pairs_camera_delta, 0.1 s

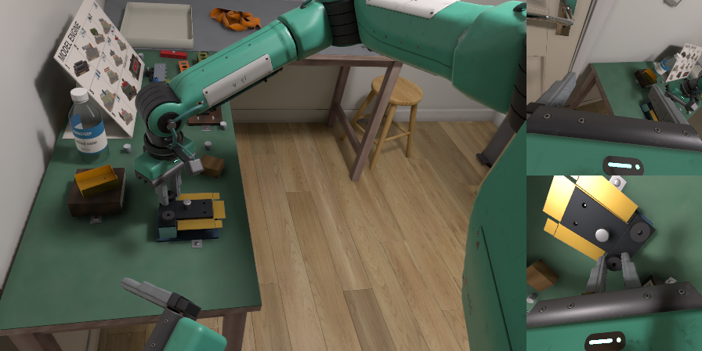R -192 39 791, -10 72 69, -59 51 -62, 22. L -159 166 377, -80 -11 58, 41 -82 41, 110. Base. Camera 1379, 10 -72 -69

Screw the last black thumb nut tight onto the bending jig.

R: position x=+1 y=-1 z=+0 rotation rx=-3.1 ry=+19.9 rz=+18.8 grip=-6 | L: position x=+0 y=+0 z=+0 rotation rx=+0.1 ry=+0.0 rz=+0.0 | base forward=+0 left=+0 turn_left=+0.0
